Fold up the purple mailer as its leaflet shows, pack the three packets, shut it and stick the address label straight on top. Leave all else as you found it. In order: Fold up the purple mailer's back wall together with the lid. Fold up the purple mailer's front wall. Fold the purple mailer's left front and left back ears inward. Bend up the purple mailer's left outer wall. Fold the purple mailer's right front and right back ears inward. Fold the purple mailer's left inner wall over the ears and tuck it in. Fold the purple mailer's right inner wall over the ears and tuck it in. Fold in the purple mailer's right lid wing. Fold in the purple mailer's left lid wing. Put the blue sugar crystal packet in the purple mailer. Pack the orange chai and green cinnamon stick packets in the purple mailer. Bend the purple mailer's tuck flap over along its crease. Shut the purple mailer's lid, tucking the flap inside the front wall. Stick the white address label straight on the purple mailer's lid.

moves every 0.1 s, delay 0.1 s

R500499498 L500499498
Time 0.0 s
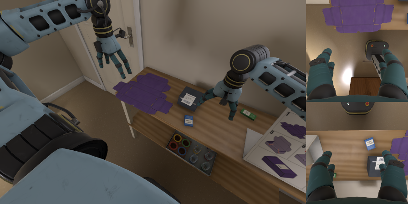C551 R565595324500600500417500556112t519434631i519566631m481566631r481434631e595548254 L458570359500600500583500444112t519566631i519434631m481434631r481566631e401528309 E534550

E490501
E466502
E433503
E400505
R501500499 E379506
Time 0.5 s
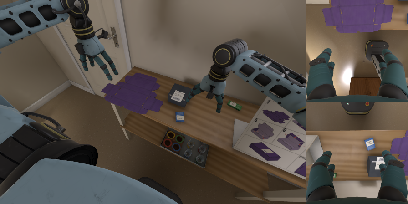C551 R550595334500600500409500542112t519434631i519566631m481566631r481434631e590548269 L438570351500600500591500458112t519566631i519434631m481434631r481566631e390528292 E524551

E374507
E387506
E415505
hold
hold
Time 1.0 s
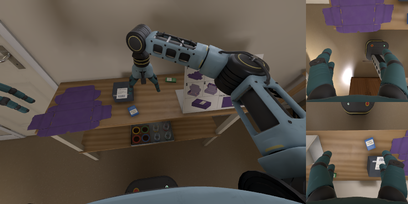C553 R485595346500600500401500485112t519434631i519566631m481566631r481434631e555548313 L383569299500600500599500514112t519566631i519434631m481434631r481566631e374527224 E491553

hold
hold
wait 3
R501498499 L501498499
R501492499e499493500 L501492499e500492501
R501484499e499484500 L501484499e500483501
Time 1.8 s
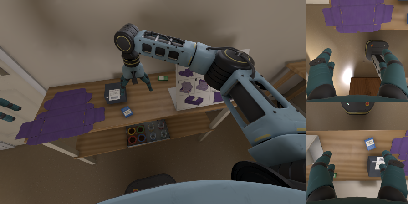C553 R480595345500600500402500481112t519434631i519566631m481566631r481434631e551548316 L380569293500600500598500519112t519566631i519434631m481434631r481566631e375527218 E488553

R501477499e499477500 L502477498e500476501
R502477498e499477500 L502477498e500476501
R502483498e499484500 L502483498e500482501
hold
hold
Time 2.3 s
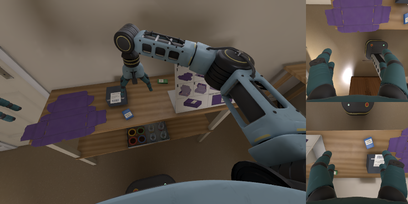C553 R480595345500600500402500481112t519434631i519566631m481566631r481434631e551548316 L380570293500600500598500519112t519566631i519434631m481434631r481566631e375528218 E488553

R501499500
hold
hold
hold
R501500498
R499503496500498501500 L501499499
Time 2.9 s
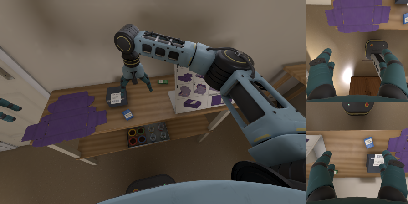C553 R480595345500600500402500481112t519434631i519566631m481566631r481434631e551548316 L380570293500600500598500519112t519566631i519434631m481434631r481566631e375528218 E488553

R496509491499496503500e500512500
R493517484498493506500e504526499
R489523478497491509500e506538497
R487527473496489512500e508546494
R486529470497488515500e510554490
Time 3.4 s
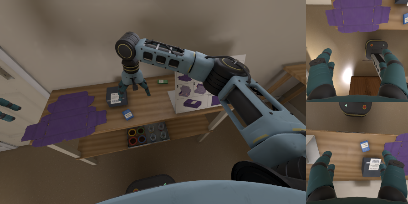C553 R477600340494600497404493473112t519434631i519566631m481566631r481434631e552554316 L380569293500600500598500519112t519566631i519434631m481434631r481566631e375527218 E488553

R487528468498489519500e513561484
R490525470499491521500e517567476
R496522474501495523500e520570468
R505519481503499523500e523570459
R515517489506504522500e526567451
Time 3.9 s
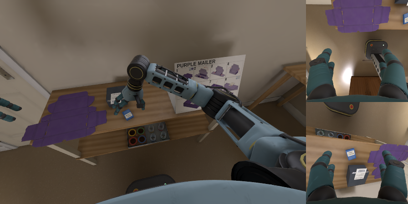C553 R471611328467594494414468461112t519434631i519566631m481566631r481434631e558579309 L380570293500600500598500519112t519566631i519434631m481434631r481566631e375528218 E488553

R527515496508508519500e528561443
R538516502510512516500e529554437
R550516506512516511500e530545433
R559517508513518506500e529536432
R565516507514518501500e528526433
